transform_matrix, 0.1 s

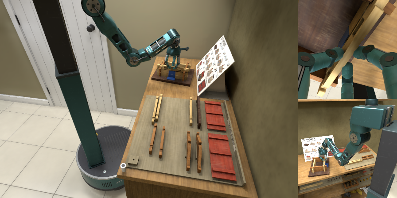R 531 -30 112, -1 0 -100, -68 -73 1, 17, tips 0 -15 152, 15 9 153, -15 9 153. Base. Camera -66 -976 704, 32 72 -62, 91 -41 0
matrix: 0.732 -0.681 -0.006 0.531 -0.681 -0.732 -0.004 -0.030 -0.002 0.007 -1.000 0.112; gripper: 0.017; thumb: 0.000 -0.015 0.152; index: 0.015 0.009 0.153; middle: -0.015 0.009 0.153
base: 0.000 0.000 0.000

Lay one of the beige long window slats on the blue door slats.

matrix: 0.732 -0.681 -0.005 0.532 -0.681 -0.732 -0.004 -0.030 0.000 0.006 -1.000 0.107; gripper: 0.002; thumb: 0.000 -0.007 0.148; index: 0.010 0.006 0.151; middle: -0.010 0.006 0.150
